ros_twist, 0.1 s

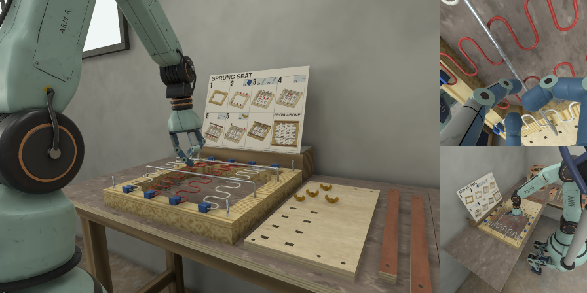R 373 44 104, 4 -6 -100, 50 -86 7, 10, tips 0 3 145, 16 9 108, -16 9 109. Base. Camera -200 -458 283, 81 56 -18, 56 -83 -4

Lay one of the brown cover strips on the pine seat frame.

twist: {linear: {x: 0.039, y: -0.004, z: 0.005}, angular: {x: -0.03, y: 0.04, z: 0.48}}
gripper: {position: 0.010}
thumb: {thumb_x: 0.000, thumb_y: 0.000, thumb_z: 0.000}
index: {index_x: 0.000, index_y: 0.000, index_z: 0.000}
middle: {middle_x: 0.000, middle_y: 0.000, middle_z: 0.000}
cmd_vel: {linear: {x: 0.000, y: 0.000}, angular: {z: 0.00}}
